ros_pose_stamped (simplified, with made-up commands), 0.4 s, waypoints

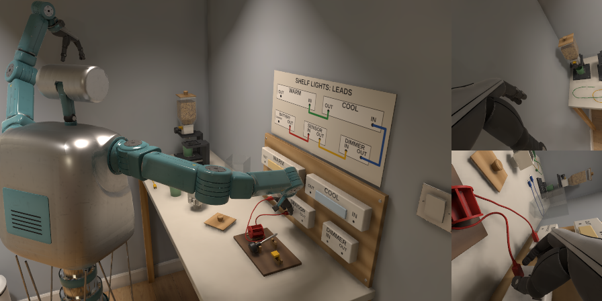R 345 -683 87, 35 -33 -87, 68 73 0, 14, tips 17 27 124, 15 68 126, 6 44 68. L 480 342 585, 0 0 -100, -100 0 0, 96, tips 15 12 123, 21 -106 124, 4 -106 125. Base. Camera -745 -841 706, 88 32 -34, 34 -94 0
right_pose: {position: {x: 0.3448, y: -0.6826, z: 0.0867}, orientation: {x: 0.355, y: 0.901, z: -0.092, w: 0.233}}
right_gripper: {position: 0.0140}
right_thumb: {thumb_x: 0.0165, thumb_y: 0.0270, thumb_z: 0.1238}
right_index: {index_x: 0.0151, index_y: 0.0680, index_z: 0.1256}
right_middle: {middle_x: 0.0063, middle_y: 0.0439, middle_z: 0.0677}
left_pose: {position: {x: 0.4801, y: 0.3420, z: 0.5849}, orientation: {x: 0.707, y: -0.707, z: 0.001, w: 0.002}}
left_gripper: {position: 0.0960}
left_thumb: {thumb_x: 0.0151, thumb_y: 0.0120, thumb_z: 0.1231}
left_index: {index_x: 0.0212, index_y: -0.1057, index_z: 0.1242}
left_middle: {middle_x: 0.0041, middle_y: -0.1062, middle_z: 0.1253}
base: {forward: 0.0000, left: 0.0000, turn_left: 0.000}

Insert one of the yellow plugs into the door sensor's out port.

right_pose: {position: {x: 0.3563, y: -0.6166, z: 0.1178}, orientation: {x: 0.435, y: 0.866, z: -0.112, w: 0.217}}
right_gripper: {position: 0.0126}
right_thumb: {thumb_x: 0.0155, thumb_y: 0.0272, thumb_z: 0.1243}
right_index: {index_x: 0.0149, index_y: 0.0670, index_z: 0.1257}
right_middle: {middle_x: 0.0063, middle_y: 0.0437, middle_z: 0.0733}
left_pose: {position: {x: 0.4797, y: 0.3424, z: 0.5849}, orientation: {x: 0.707, y: -0.707, z: 0.001, w: 0.002}}
